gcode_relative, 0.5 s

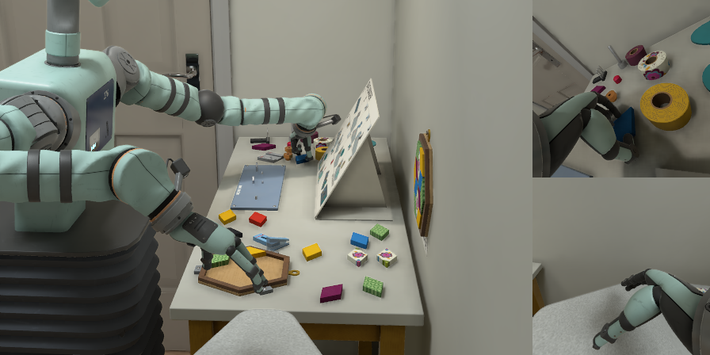R 421 -462 203, 22 36 -91, 85 -53 0, 81, tips 13 -10 103, 18 89 104, 3 90 105. L 476 658 5, 12 8 -99, 59 -81 0, 20, tips 14 -16 91, 14 -61 91, 5 -37 57. Base. Camera 562 -1456 705, -9 94 -34, 100 8 -2

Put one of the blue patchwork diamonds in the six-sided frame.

T2 G91 G1 X-0.1 Y-0.2 Z25.7 A0.0 B0.0 C0.0 S5.3
T2 M100 (thumb) -0.4 -1.5 0.1
T2 M100 (middle) 0.0 -0.1 -2.1
